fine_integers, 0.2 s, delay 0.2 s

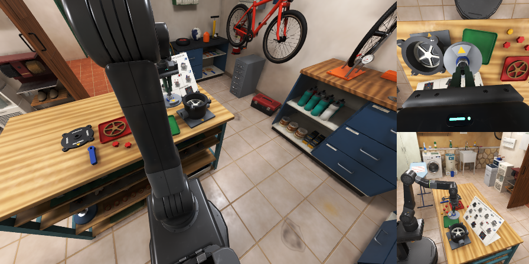R 525 -107 236, 0 1 -100, -22 97 1, 8. Base. Camera -95 -29 586, 62 -24 -74, -36 -93 0
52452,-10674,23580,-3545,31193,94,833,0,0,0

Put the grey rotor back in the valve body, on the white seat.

54155,-20866,23945,-3687,31228,-20,0,8,16,-4
